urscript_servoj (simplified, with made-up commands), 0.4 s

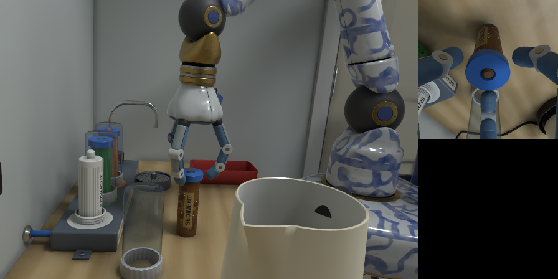R joints 11 15 26 116 -9 50 -98, 440 77 119, 0 -1 -100, -46 89 -1, 55, tips 0 -36 146, 30 17 146, -31 18 146. Torso joints 454. Camera 513 642 307, -17 -96 -22, -98 16 8
servoj([0.1983, 0.2686, 0.4586, 2.0331, -0.1627, 0.8702, -1.7027])
rq_move(157)
set_thumb([0.000, -0.036, 0.146])
set_index([0.030, 0.017, 0.146])
set_middle([-0.031, 0.018, 0.146])
set_torso([0.454])

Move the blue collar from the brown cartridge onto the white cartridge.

servoj([0.1964, 0.2737, 0.4572, 2.0362, -0.1665, 0.8619, -1.6992])
rq_move(178)
set_thumb([0.000, -0.029, 0.146])
set_index([0.026, 0.014, 0.146])
set_middle([-0.024, 0.015, 0.146])
